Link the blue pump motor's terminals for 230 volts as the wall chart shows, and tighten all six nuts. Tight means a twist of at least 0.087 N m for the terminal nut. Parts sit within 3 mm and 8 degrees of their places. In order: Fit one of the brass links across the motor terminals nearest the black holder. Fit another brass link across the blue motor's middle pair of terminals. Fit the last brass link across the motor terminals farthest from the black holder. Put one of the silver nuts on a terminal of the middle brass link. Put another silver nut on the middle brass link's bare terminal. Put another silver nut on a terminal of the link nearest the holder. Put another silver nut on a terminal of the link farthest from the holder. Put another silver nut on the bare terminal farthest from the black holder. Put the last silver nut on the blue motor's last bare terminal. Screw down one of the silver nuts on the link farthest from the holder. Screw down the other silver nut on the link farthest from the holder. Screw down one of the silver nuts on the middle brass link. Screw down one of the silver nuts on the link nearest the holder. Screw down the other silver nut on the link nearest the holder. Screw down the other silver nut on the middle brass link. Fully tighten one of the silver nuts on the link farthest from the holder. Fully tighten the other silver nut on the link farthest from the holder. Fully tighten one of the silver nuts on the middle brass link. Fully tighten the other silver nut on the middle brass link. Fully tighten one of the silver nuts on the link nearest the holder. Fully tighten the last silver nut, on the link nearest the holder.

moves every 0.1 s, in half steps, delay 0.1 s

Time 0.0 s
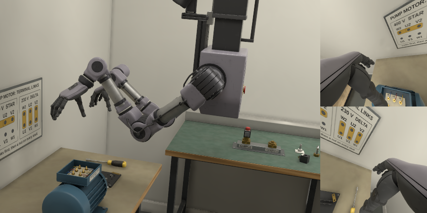C515 R435638743499600500416499554096t515488623i526605624m505606625r484606622l460602603e517634703 L419617628500600500592500539096t515512623i526395624m505394625r484394622l460398603e494629639

hold
Rm500498500
Rm500481499r501490501l500498501
Rm500456485r504458494l505476507
Rm500444462r505437467l511447495
Ri500499500m500458456r504448447l512439467
Rm500481468r501477456l507461453
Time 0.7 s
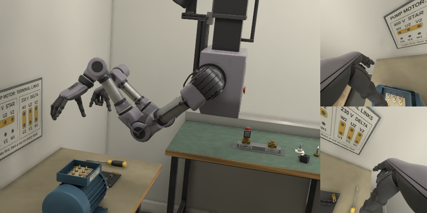C515 R435638743499600500416499554076t515488623i526605624m505553600r489551604l469562606e517634703 L419617628500600500592500539096t515512623i526395624m505394625r484394622l460398603e494629639

Rr500496478l502489465
Ri500501500m500499494r500499493l499502485
Ri500499501m500500495r500500495l500501494
R507510507500504500500t500503501i499492501
R516524517502510498500t500507501i499488501
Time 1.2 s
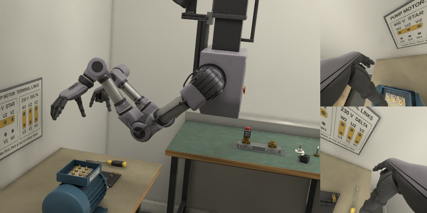C515 R435639744499600500416499554071t515488623i526604625m505543575r489540567l473538561e517634703 L419617628500600500592500539096t515512623i526395624m505394625r484394622l460398603e494629639

R529544531504516496500t500510501i499488500
R542562544508522495500t500511501i499489496
R551570549510526495500t500510498i499490491
R555570549509526493500t500511493i499490487
R559566551512526495500t500511488i499491488
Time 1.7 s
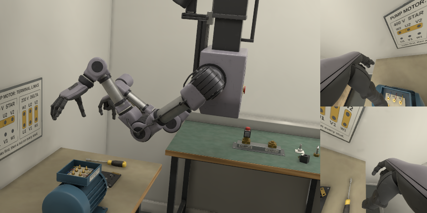C515 R445653754504600505427499569045t515503624i524583619m505543574r489540566l473538560e526641706 L419617628500600500592500539096t515512623i526395624m505394625r484394622l460398603e494629639

R561562549512524495500t500511486i499491493
R565560546514522495500t500510490i499490497
R567558546516522497500t500510495i499490499
R571556546516520497500t500510498i499494499
R573552545518518496500t500506500i499495500
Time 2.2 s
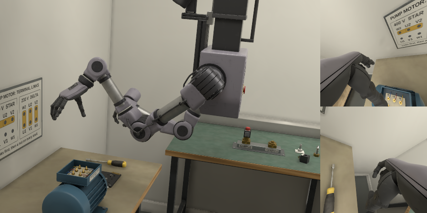C515 R463670767510598516444493582021t515520609i523568610m505543574r489540566l473538560e541650710 L419617628500600500592500539096t515512623i526395624m505394625r484394622l460398603e494629639

R575548545520518496500
R580548543520516496500
R584544540520514496500t500501500
R584538540522512498500
R584534538524510500500t500502500
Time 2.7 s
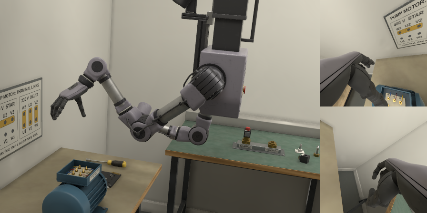C515 R485682780516594531456479587014t516525609i522565610m505543574r489540566l473538560e560656714 L419617628500600500592500539096t515512623i526395624m505394625r484394622l460398603e494629639

R588532536526508498500t500499499i500499499
R589528532526504498500t500503498i499496498m500500499r500500499l500500499
R593526531526500500500t500501500i500501500m500500501r500499500
R597522527526496500500t500502500i500499500m500501500r500500499
R598518521526490498500t500501501i500502501m500500501r500500501
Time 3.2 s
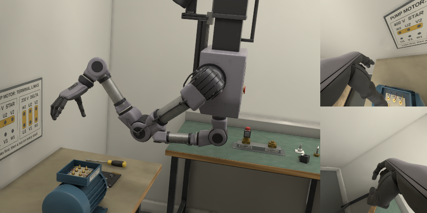C515 R509689790518584552459459581011t516527608i522563609m505543574r489540566l473538559e586657719 L419617628500600500592500539096t515512623i526395624m505394625r484394622l460398603e494629639

R600516515524484498500l500500501
R603516506524478498500
R600514497518472498500
R597514485512468497500
R588514478506468495500
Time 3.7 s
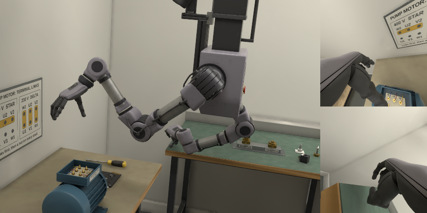C515 R536693792507571570444445562011t516528609i522564610m505543575r489540567l473538560e618646726 L419617628500600500592500539096t515512623i526395624m505394625r484394622l460398603e494629639

R582518470501466494500
R579518462495466492500
R578518456489468491500
R567516460487472491500
R547512469489480493500
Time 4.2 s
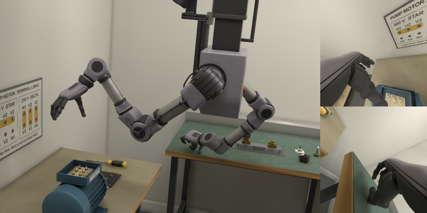C515 R558698782490574567424451543011t516528609i522564610m505543575r489540567l473538560e641624734 L419617628500600500592500539096t515512623i526395624m505394625r484394622l460398603e494629639

R526506481494488497500
R511502493
hold
hold
hold
hold
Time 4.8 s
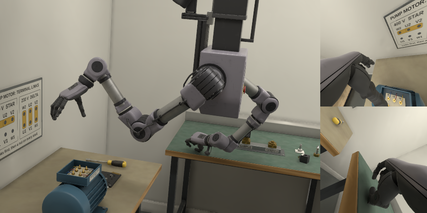C515 R563699779487576563420454539011t516528609i522564610m505543575r489540567l473538560e646616738 L419617628500600500592500539096t515512623i526395624m505394625r484394622l460398603e494629639

hold
B499499505
B499497513
B498496521
B497494529
B496492537
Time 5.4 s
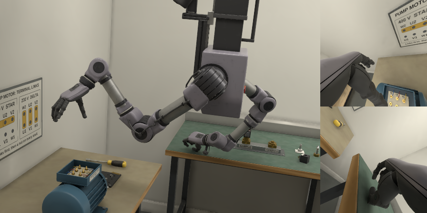C515 R558699779484576563418454535011t516528609i522564610m505543575r489540567l473538560e644616741 L421617622500600500590500544096t515512623i526395624m505394625r484394622l460398603e495629637

B495491545
R500500500 B494490552
B493488559
B493486564
B493485569
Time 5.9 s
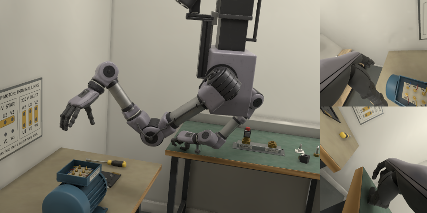C515 R539699779473576559413454519011t516528609i522564610m505543575r489540567l473538560e632616757 L435617599500600500580500560096t515512623i526395624m505394625r484394622l460398603e504629629

B493485574
B492485576
B492484580
B491483581
B491483581
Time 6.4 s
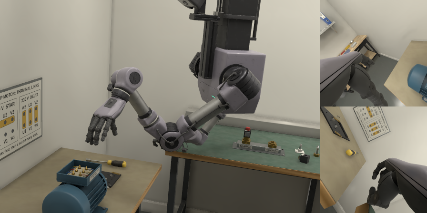C515 R512699772457576548411454493011t516528609i522564610m505543575r489540567l473538560e607616777 L463617570500600500560500580096t515512623i526395624m505394625r484394622l460398603e520629618

B492482582
B492482582
B492483580
B492484578
B492485573
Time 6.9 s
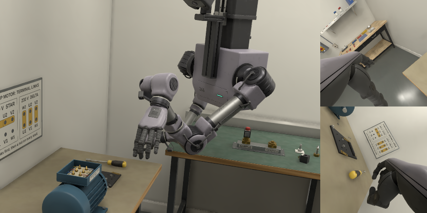C515 R485699757444576533418454466011t516528609i522564610m505543575r489540567l473538560e575616791 L501617550500600500532500595096t515512623i526395624m505394625r484394622l460398603e540629613

B493486569
B494487564
B494488559
B494489553
B495491546
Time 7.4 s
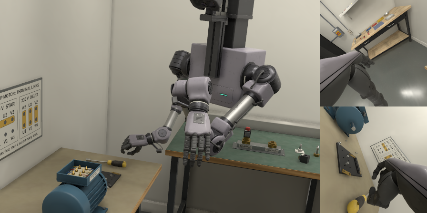C515 R468699739438576518428454447011t516528609i522564610m505543575r489540567l473538560e546616794 L535617542500600500508500600096t515512623i526395624m505394625r484394622l460398603e558629613

B496492538
B496494531
B497495523
B498497514
B500499506
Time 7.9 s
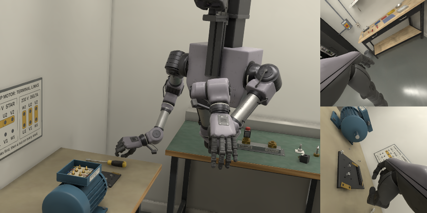C515 R462699729436576510435454439011t516528609i522564610m505543575r489540567l473538560e530616793 L552617542500600500496500600096t515512623i526395624m505394625r484394622l460398603e567629615

hold
hold
hold
hold
hold
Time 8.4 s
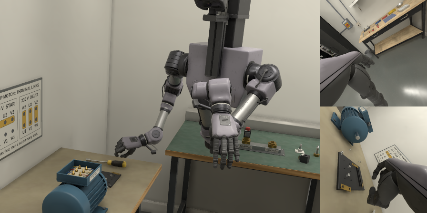C515 R462699729436576510436454439011t516528609i522564610m505543575r489540567l473538560e529616792 L552617541500600500495500600096t515512623i526395624m505394625r484394622l460398603e568629615

E499500
E485503
E459508
E425515
E394522
E373526
E365528
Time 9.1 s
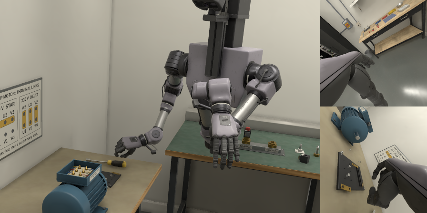C515 R462699729436576510436454439011t516528609i522564610m505543575r489540567l473538560e529616792 L552617541500600500495500600096t515512623i526395624m505394625r484394622l460398603e568629615

E372526
E394522
E426515
hold
hold
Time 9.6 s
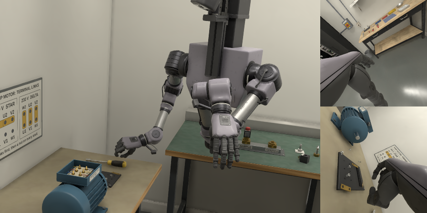C515 R462699729436576510436454439011t516528609i522564610m505543575r489540567l473538560e529616792 L552617541500600500495500600096t515512623i526395624m505394625r484394622l460398603e568629615

hold
hold
hold
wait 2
R493496495500500490500
R486492489497500479500
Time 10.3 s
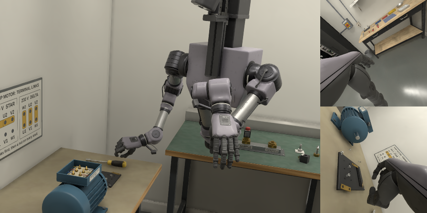C515 R462699729436576510436454439011t516528609i522564610m505543575r489540567l473538560e529616792 L552617541500600500495500600096t515512623i526395624m505394625r484394622l460398603e568629615

R478494486495500471500
R478500486494500464500
R482506487494500463500
R487512492494500463500
R492520499494500463500
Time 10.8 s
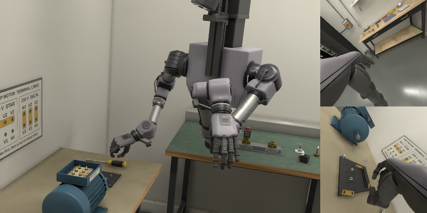C515 R458699725460591506425471440011t516528609i522564610m505543575r489540567l473538560e516610795 L552617541500600500495500600096t515512623i526395624m505394625r484394622l460398603e568629615

R495526505494500461500
R497530508494500463500
R497532506495500467500
R497528504496500475500
R498524502498500486500
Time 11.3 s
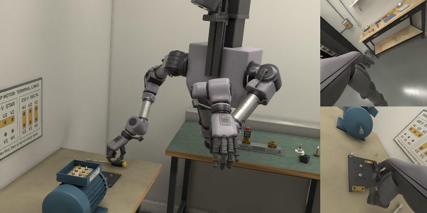C515 R458707726493600501419495441011t516528609i522564610m505543575r489540567l473538560e503604794 L552617541500600500495500600096t515512623i526395624m505394625r484394622l460398603e568629615

R500514500
hold
hold
hold
hold
